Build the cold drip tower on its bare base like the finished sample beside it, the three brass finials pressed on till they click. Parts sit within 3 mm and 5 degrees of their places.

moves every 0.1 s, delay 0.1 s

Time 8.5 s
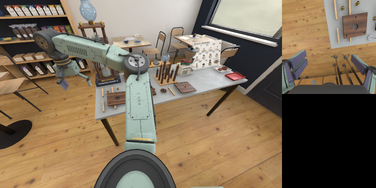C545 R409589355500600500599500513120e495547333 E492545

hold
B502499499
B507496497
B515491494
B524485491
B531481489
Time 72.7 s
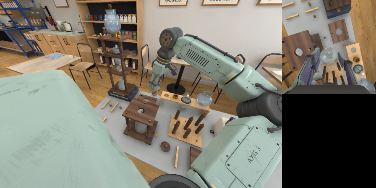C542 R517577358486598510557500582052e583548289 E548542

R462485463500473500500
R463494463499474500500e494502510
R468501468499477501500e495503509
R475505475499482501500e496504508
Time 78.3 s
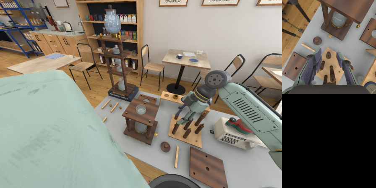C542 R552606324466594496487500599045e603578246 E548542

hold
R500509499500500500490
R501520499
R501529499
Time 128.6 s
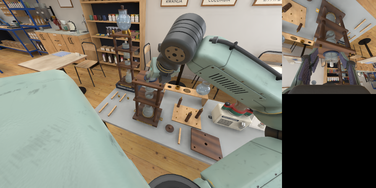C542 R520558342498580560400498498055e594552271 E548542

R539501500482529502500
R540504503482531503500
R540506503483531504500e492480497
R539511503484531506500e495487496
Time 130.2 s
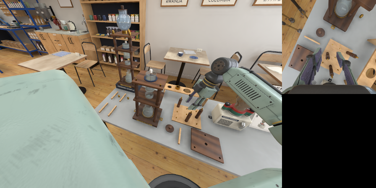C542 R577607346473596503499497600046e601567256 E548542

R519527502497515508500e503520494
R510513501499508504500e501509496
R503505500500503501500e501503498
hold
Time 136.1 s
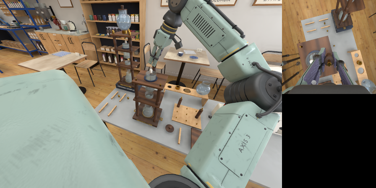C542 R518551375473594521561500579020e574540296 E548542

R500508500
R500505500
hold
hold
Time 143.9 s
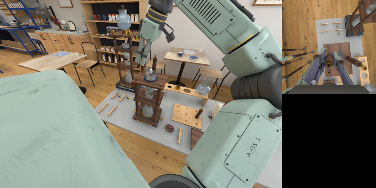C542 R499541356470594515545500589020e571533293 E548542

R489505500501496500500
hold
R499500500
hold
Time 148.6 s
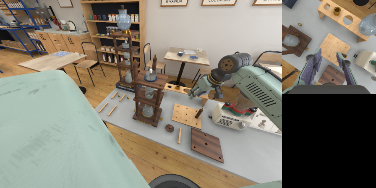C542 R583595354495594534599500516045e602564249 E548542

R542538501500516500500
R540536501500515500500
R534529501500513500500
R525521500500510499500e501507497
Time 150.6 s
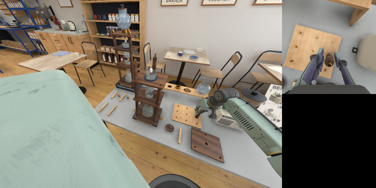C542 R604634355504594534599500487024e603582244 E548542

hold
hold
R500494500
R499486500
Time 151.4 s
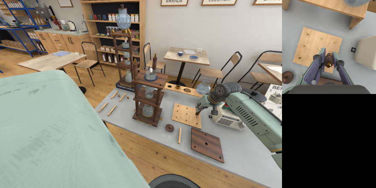C542 R600623354505594533599499490020e603578244 E548542

R462459498498492498500e498473508
R462460498498492498500e497476510
R462458498499492499500e496475510
R462459497499492499500
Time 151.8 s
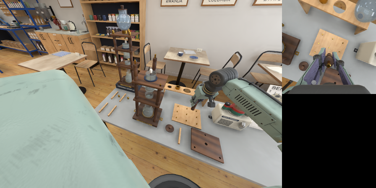C542 R582604353504595532600496502020e602565248 E548542

R461458496499491498500
R461458496499491498500
R461458496499491498500e492474514
R462458497499491498500e491473514
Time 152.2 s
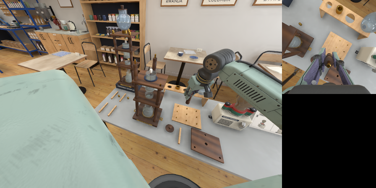C542 R568589352503595531599493513020e600558252 E548542

R463459496499491499500e490475515
R462459496499490499500e489476516
R461459496500490499500e488476516
R462460496500490499500e487477516
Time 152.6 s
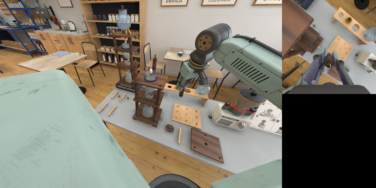C542 R551570350501595531596490528020e595545260 E548542

R461459495501489501500e486479516
R460460495501488503500e487483516
R459460493500485505500e488488518
R462462492500484507500e490493519
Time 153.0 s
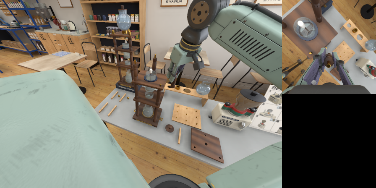C542 R534553348492595531589493544020e589537266 E548542

R469468492499484507500e491495517
R477475493499487505500
R485484496499491503500
R492492498
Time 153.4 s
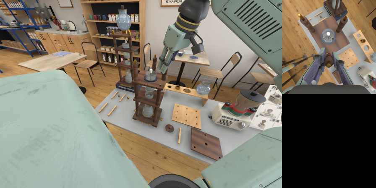C542 R524542345480594527580500560020e586535272 E548542

hold
hold
hold
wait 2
R499506501
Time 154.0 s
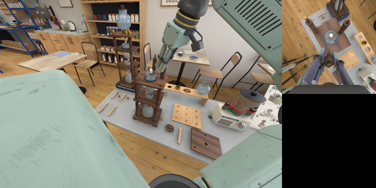C542 R523541345479594527580500561020e586535273 E548542

R498512502
R498517502
R499518501
R500516499
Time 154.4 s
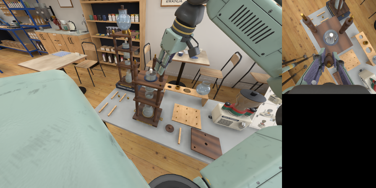C542 R522547345479594527580500561020e587538273 E548542

R501514499
R501511500e504504496
R500509500
R500506500500499500500
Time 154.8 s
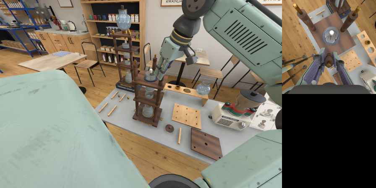C542 R523553345479594527580500561020e589541272 E548542

hold
hold
hold
R500501500500500500515
hold
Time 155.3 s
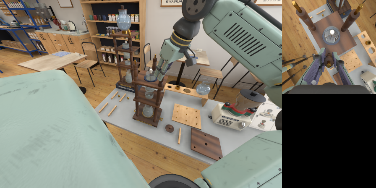C542 R523553345479594527579500561020e589541272 E548542

hold
hold
hold
hold
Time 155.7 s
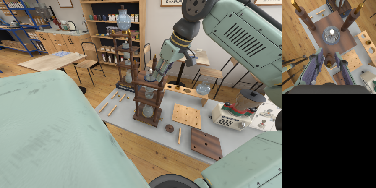C542 R523553345479594527579500561035e589541272 E548542

hold
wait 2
R507494491
R514487482500501500540
R521483474500502500540
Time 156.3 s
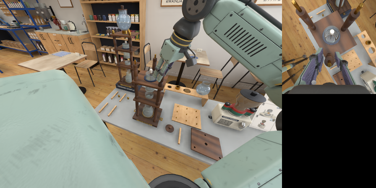C542 R524552343479594527579500561035e590541269 E548542

R525487472498504502540e509502473
R530506477492512506500e512510472
R532527485486521511500e514518473
R533540490483527513500e514523473
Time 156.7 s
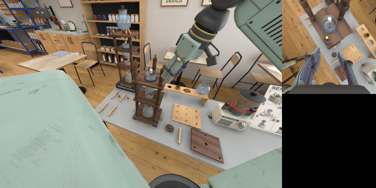C541 R535550333477594524586509551062e595545258 E548542

R533541491484528513500e513524471
R533541490484529513500e511523471
R533540491484529513500e509522471
R532541491484528512500e507522472
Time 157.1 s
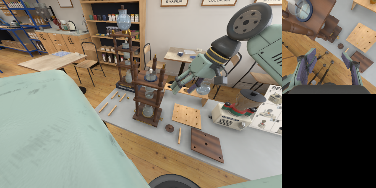C542 R547565330467593514594531515076e599553249 E548542

R532540491485528512500e505521473
R532540491485528512500e504521473
R532539491485528512500e503522474
R532540491484528512500e502521475
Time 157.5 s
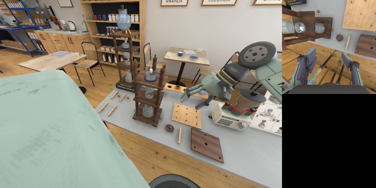C542 R562584325453588510581547464076e602564235 E548542

R531539491485528512500e500519477
R531539492485528513500e499519478
R531539492485528513500e498517479
R532539492485528512500
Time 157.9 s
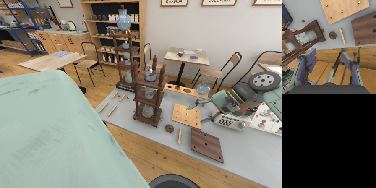C542 R575600322441580512549547426076e601572226 E548542

R532539491485528512500
R533540492485529512500
R532540492486529511500
R533540492486529511500e495515483
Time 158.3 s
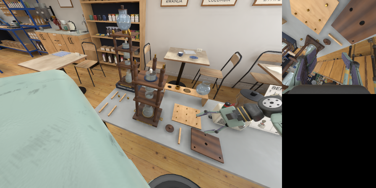C542 R586615319435573519512535407076e601578221 E548542

R532539492486528511500e496513488
R528533493488524510500e497510491
R522526495490519507500
R512514497494511504500
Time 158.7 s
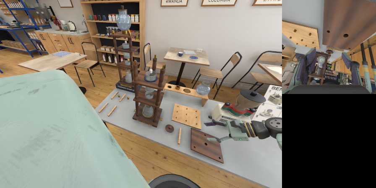C542 R599630316433567532471515406076e599585216 E548542

R504505499
hold
hold
hold
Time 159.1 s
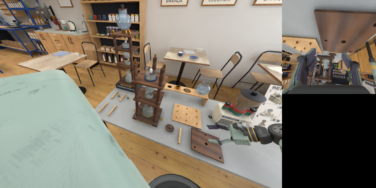C542 R602634315434566535461509408076e599585215 E548542

R499507500501500499500
R498515500
R499521500500500499500
R500521500
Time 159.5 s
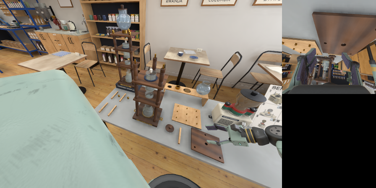C542 R602639315435567535461510408076e598588214 E548542

R500517500
R500512500
R500506500
hold
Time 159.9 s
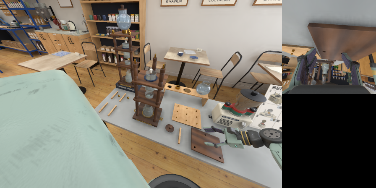C542 R602644315435567535461510408076e598591215 E548542

R499501500
R499501500500500500484
hold
hold
R500502501
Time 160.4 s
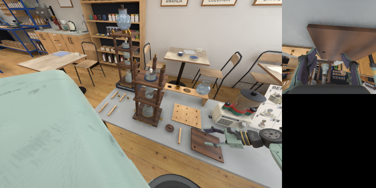C542 R602644314435567535461510408068e598591215 E548542

hold
hold
R499494501e500493498
R498484502500500500490
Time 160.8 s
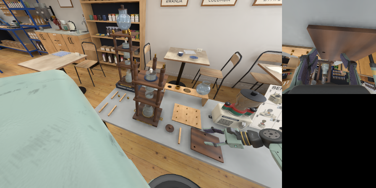C542 R602644315435567535461510408067e598591215 E548542

R491469505500498501500
R484459508500496503500
R477454511500494504500e504480509
R474452514500493504500e505478513
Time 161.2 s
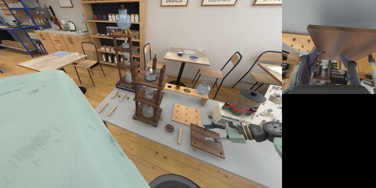C542 R596629318431565532465509407067e599585216 E548542

R473452515500494504500e505479515
R473454516500495504500e504482515
R474453517499495503500e504479517
R474454518499495503500e503478520
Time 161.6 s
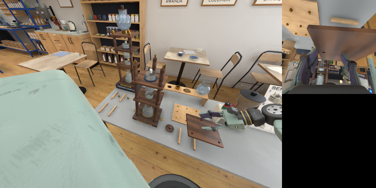C542 R585610324426562526473507404067e601576223 E548542

R474454518498496502500e503486522
R475455518498497502500e503495523
R474454519498496502500e503491527
R475455519497496503500e502493531
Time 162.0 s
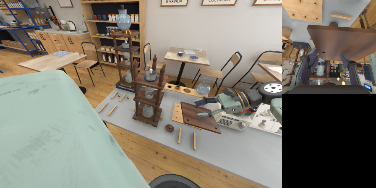C542 R574591332424561520478504403067e602570233 E548542

R475454520496497503500e500488532
R476455519496498502500
R475453519496497503500e497483535
R475453518495496504500e495488539
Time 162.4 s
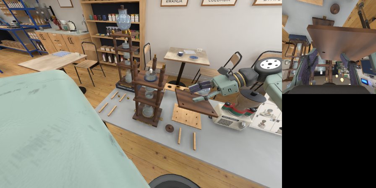C542 R564572340421560513482498402067e602564247 E548542

R477454517494496505500e493489540
R477451515493496507500e491492543
R476449513493495509500e489493543
R475452512493495510500e487497542
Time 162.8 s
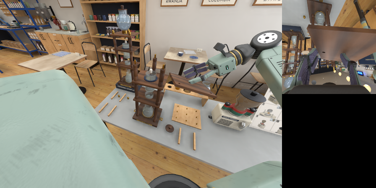C542 R556554345416554504488488401067e599560260 E548542

R473457516496498507500e486498541
R470462523500501503500e485494536
R467471532505507495500e485481525
R468481539507511488500e483471517
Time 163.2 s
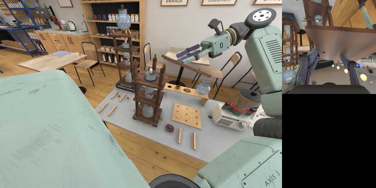C542 R544537353413548500491484402067e593558276 E548542

R468488544509514482500e481472517
R471492545509515480500e479472518
R476495540509514481500e481478516
R483496532507512485500e483483513
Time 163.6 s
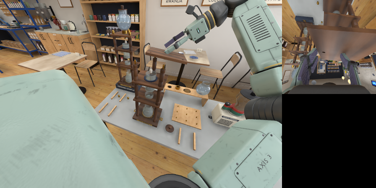C542 R531532372432569524469502405067e583545286 E548542

R490498521505508490500
R496499511502504495500
R499500504501502498500
hold
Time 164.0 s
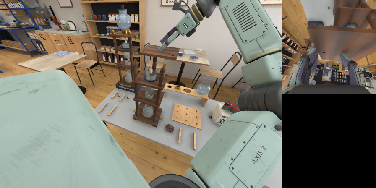C542 R527531378440574531463509408067e580541289 E548542

hold
hold
hold
R494500494
R486500488
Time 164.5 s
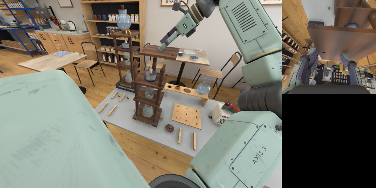C542 R527531378441574532462510408067e580541289 E548542

R482500485
R482500485
R485502488
R488505490
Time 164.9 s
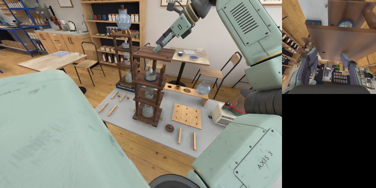C542 R520532372441574532462510408067e582541286 E548542

R493508495
R498510498500500499500
R500511500
R500512500e504503497
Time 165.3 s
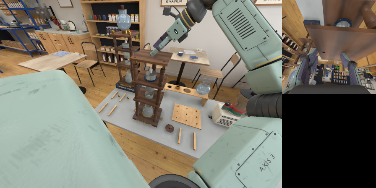C542 R518536371442574532462510408067e584543284 E548542

R500512500
R501511500
R501507500
R500502500
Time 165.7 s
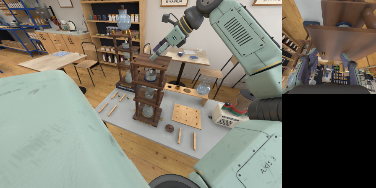C542 R518540371441574532462510408067e586545283 E548542

R500500500500500500500
hold
R500501500500500500510
R500501500500500500505
hold
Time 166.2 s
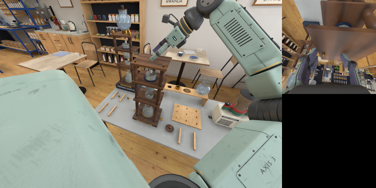C542 R518540371441574532462510408072e586546283 E548542

hold
hold
hold
R500487503500499500469
R500476509499497501500
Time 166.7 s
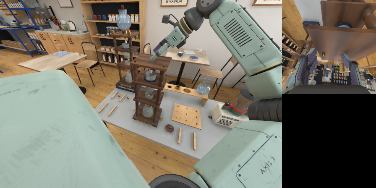C542 R518540371441574532462510408072e586546283 E548542

R498478527498492503500
R498492544496487504500
R498506548495486504500
R498512542496487504500
